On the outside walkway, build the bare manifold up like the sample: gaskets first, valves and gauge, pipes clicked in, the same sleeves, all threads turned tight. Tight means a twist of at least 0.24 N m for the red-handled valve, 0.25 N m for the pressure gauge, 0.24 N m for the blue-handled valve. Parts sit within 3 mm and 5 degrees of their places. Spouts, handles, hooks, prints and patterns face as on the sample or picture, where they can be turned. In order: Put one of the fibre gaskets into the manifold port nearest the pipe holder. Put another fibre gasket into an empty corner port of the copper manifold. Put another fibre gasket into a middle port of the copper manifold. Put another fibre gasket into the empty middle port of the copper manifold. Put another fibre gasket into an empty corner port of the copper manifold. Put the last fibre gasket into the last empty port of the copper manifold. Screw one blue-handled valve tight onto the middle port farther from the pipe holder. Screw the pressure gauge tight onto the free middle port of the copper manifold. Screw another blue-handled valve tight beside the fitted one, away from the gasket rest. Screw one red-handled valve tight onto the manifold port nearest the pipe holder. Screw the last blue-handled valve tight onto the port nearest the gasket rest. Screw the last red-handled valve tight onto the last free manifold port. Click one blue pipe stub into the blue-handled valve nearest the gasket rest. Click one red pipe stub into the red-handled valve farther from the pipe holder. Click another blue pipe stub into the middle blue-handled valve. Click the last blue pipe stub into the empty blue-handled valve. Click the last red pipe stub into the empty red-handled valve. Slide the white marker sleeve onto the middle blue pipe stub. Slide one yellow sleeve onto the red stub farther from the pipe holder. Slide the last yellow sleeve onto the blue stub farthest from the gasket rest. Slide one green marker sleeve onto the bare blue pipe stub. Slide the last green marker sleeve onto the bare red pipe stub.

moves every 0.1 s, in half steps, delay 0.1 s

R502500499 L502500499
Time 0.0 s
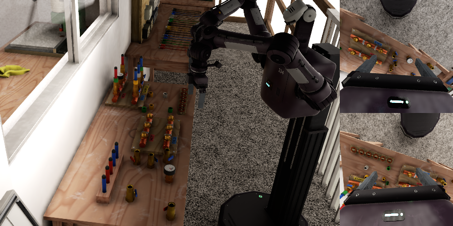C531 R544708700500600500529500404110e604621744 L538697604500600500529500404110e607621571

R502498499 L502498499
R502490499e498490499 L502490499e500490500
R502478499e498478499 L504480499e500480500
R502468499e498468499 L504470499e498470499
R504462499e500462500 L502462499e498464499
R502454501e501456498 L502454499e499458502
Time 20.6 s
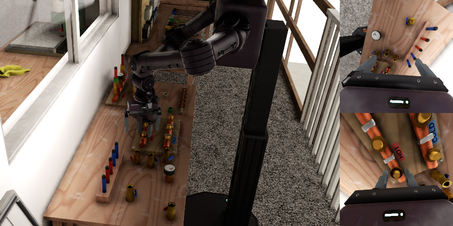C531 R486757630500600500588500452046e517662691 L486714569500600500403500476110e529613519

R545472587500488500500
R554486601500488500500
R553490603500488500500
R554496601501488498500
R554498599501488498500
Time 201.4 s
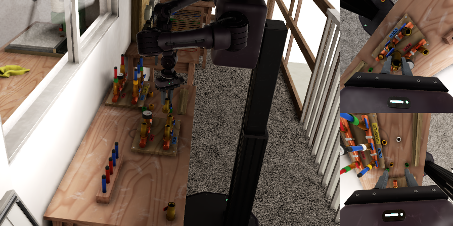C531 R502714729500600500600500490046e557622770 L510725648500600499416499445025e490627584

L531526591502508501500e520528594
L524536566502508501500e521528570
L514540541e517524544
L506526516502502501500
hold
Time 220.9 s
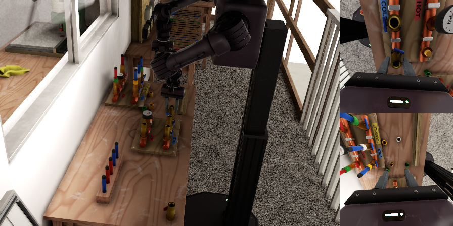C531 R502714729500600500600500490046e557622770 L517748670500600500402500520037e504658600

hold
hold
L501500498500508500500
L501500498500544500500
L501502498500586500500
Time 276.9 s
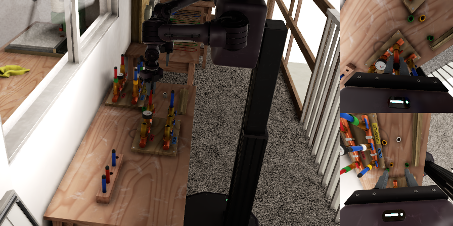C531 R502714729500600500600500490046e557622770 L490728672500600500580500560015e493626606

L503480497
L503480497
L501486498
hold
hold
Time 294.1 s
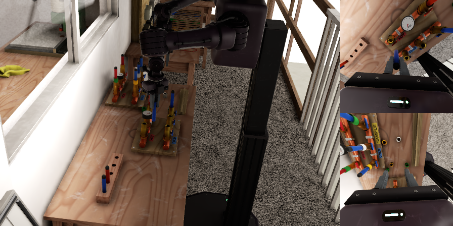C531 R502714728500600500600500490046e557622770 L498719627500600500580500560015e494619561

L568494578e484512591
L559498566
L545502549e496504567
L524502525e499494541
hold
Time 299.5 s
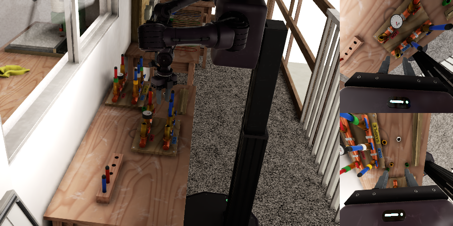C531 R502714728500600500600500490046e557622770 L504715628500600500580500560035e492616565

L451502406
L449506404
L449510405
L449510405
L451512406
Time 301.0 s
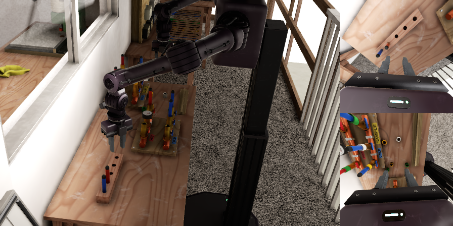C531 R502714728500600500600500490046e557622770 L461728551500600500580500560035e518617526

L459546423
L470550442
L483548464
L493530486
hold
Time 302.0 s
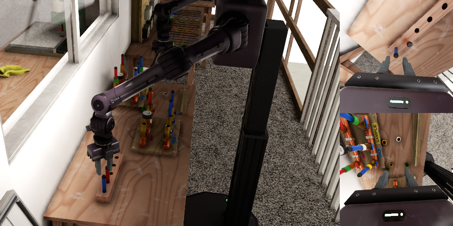C531 R502714728500600500600500490046e557622770 L452741535500600500580500560035e511625533

L500554500
L500548500
L502538501
L504528501
L502516501
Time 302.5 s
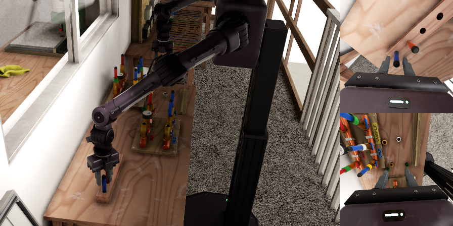C531 R502714728500600500600500490046e557622770 L452754535500600500580500560035e508633539

hold
hold
L502498499500500500465
hold
hold
hold
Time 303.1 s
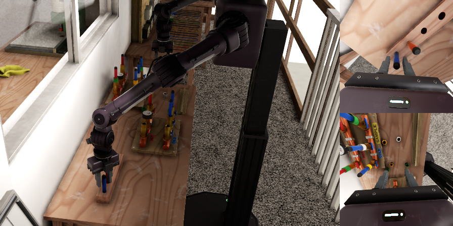C531 R502714728500600500600500490046e557622770 L452755535500600500580500560035e508635540

L502500501
hold
hold
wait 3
L503500503
hold
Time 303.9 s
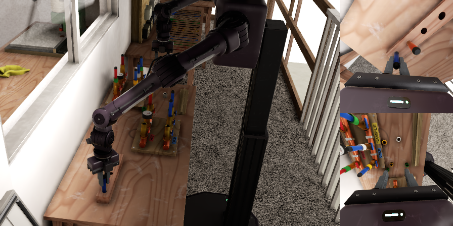C531 R502714728500600500600500490046e557622770 L452755535500600500580500560015e508635540

hold
hold
L502466501
L506430502
L520414511
L541418524
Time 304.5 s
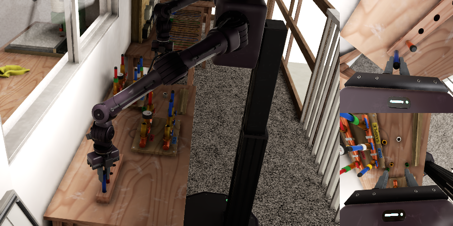C531 R502714728500600500600500490046e557622770 L452748536500600500580500560015e510629536

L558430538
L570444548
L576456556
L577464562
L576470566
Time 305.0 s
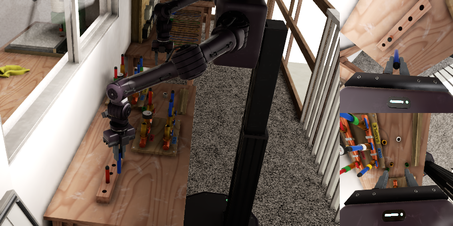C531 R502714728500600500600500490046e557622770 L468730546500600500580501560015e524618522

L574474570
L572478573
L569480576
L566484580
L563484583
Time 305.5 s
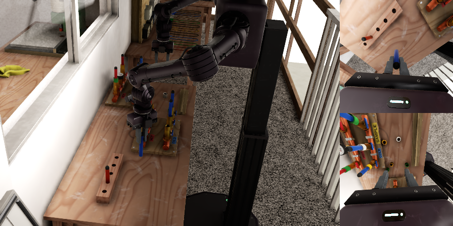C531 R502714728500600500600500490046e557622770 L487723566500600500580500560015e531617518

L558486586
L553488589e445500535
L548490592e434502546
L543490594e426504561
L541492596e421504572
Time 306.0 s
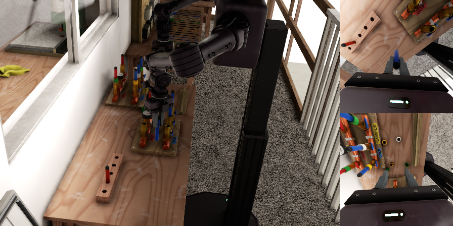C531 R502714728500600500600500490046e557622770 L502719590500600500580500560015e519618526

L536494597
L532496596
L528496595
L522500580
L514504562e466500572
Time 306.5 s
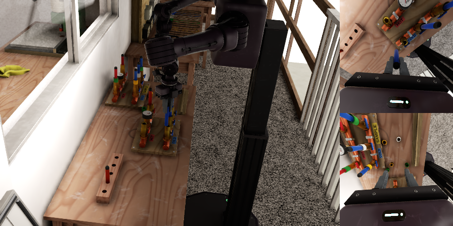C531 R502714728500600500600500490046e557622770 L511717616500600500580500560015e499621550

L508502533e482492543
L504500509e494494513
hold
hold
hold
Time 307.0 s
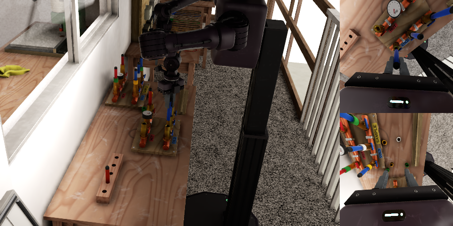C531 R502714729500600500600500490046e557622770 L513718625500600500580500560015e494621560

hold
hold
L501500496
hold
hold
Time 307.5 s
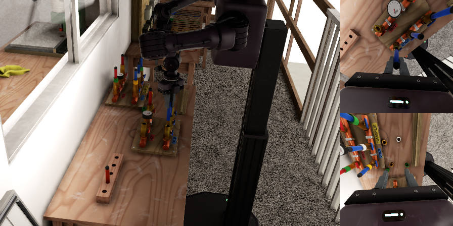C531 R502714729500600500600500490046e557622770 L512718625500600500580500560015e494621560

hold
L502524499
L502546499
L502550499
L502542499
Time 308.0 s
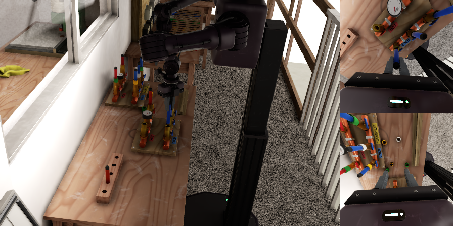C531 R502714729500600500600500490046e557622770 L513723625500600500580500560015e494624560

L502534499
L502526499
L502514499
hold
hold
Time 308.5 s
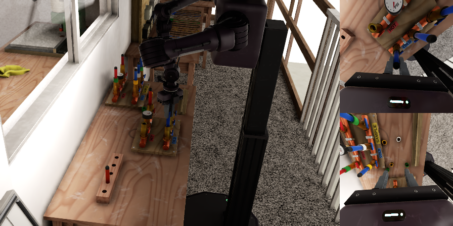C531 R502714729500600500600500490046e557622770 L513730625500600500580500560015e495629561

L502510499
L502518499
L502524499
L501526498
hold
hold
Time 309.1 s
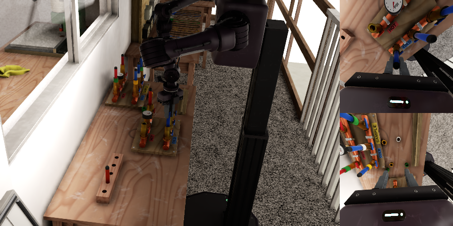C531 R502714728500600500600500490046e557622770 L513731625500600500580500560015e495629561

L503516497
L503506497
L503500497
L502496499
hold
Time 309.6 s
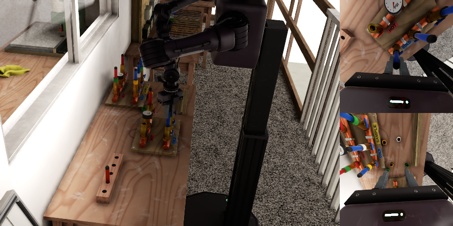C531 R502714729500600500600500490046e557622770 L513731625500600500580500560015e495629561

hold
hold
hold
L502496499500500500517
hold
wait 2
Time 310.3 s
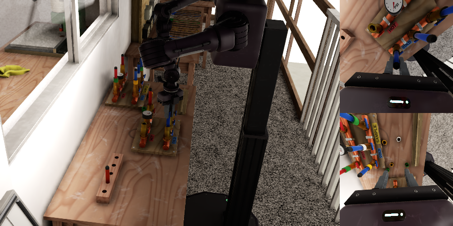C531 R502714729500600500600500490046e557622770 L513731625500600501580500560015e495629560

hold
hold
hold
hold
L502468499
L500436494500500500503
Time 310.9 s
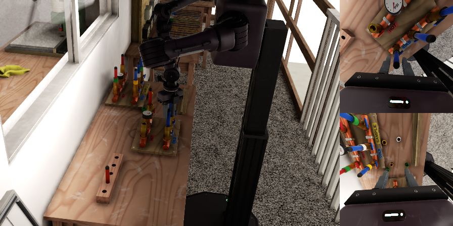C531 R502714729500600500600500490046e557622770 L513730625500600500580500560032e495629561

L483432473
L464446449
L448468432e535458424
L442488422
L439500419
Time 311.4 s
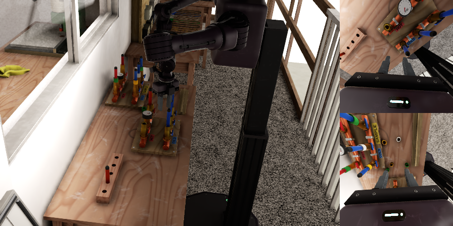C531 R502714729500600500600500490046e557621770 L505715615500600500580500560035e500618548

L439504419
L441508420
L441510420
L439514419
L438516421
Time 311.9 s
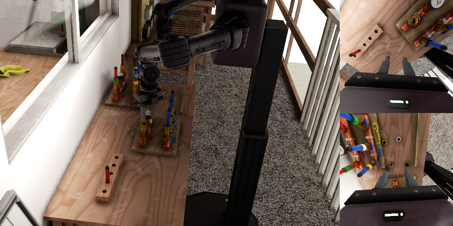C531 R502714728500600500600500490046e557621770 L488716593500600501580500560035e512615531

L440520422
L440522422
L442524422
L442528424e495498503
L444532425e487506509
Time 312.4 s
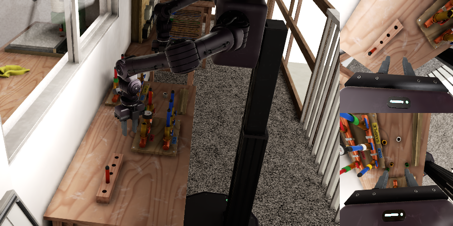C531 R502714728500600500600500490046e557621770 L471722572500600501580500560035e517616527

L443536427e482514514
L448546432
L453554438
L468556456
L483550477
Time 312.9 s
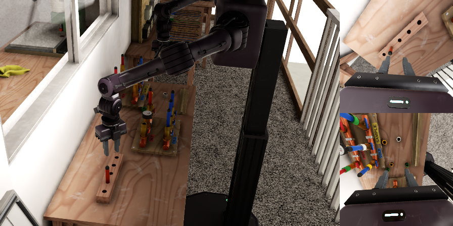C531 R502714728500600500600500490046e557622770 L456734552500600501580499560035e512620531

L494528490
L501508498
L502500501
hold
L502504501
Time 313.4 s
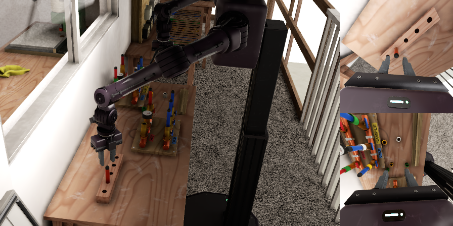C531 R502714728500600500600500490046e557622770 L453740549500600500580500560035e510624534

L502526501
L501548502
L504554501498500499500
L502548501
L502538501
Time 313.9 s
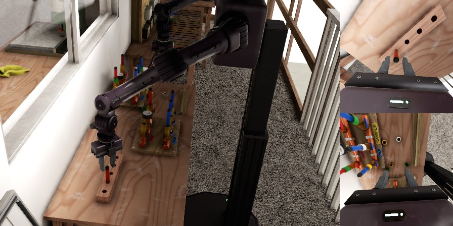C531 R502714728500600500600500490046e557622770 L454749549500600500580500560035e508629538

L502530501
L502516501
hold
hold
L502500499500500500465
hold
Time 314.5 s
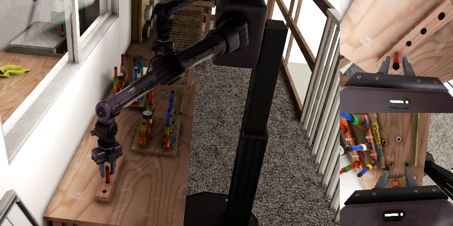C531 R502714728500600500600500490046e557622770 L454755549500600500580500560035e507633541

L502500501
hold
hold
hold
hold
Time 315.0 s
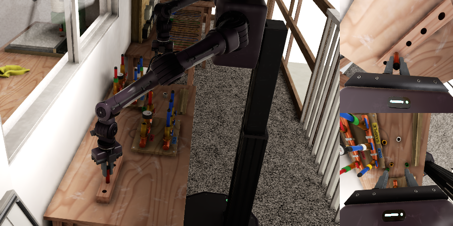C531 R502714728500600500600500490046e557622770 L453755549500600500580500560015e507633541

hold
L502466501
L503432503
L507414514
L516414531
L523424552
